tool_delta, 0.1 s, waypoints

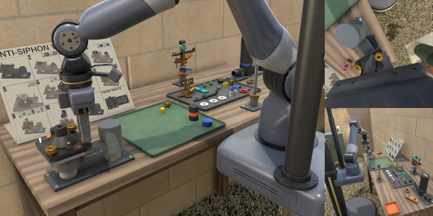R -194 323 655, 0 100 1, 40 1 -91, 23. Base. Camera 443, -2 37 93, 100 4 0

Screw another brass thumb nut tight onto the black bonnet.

R500501500500500499510 B500499500
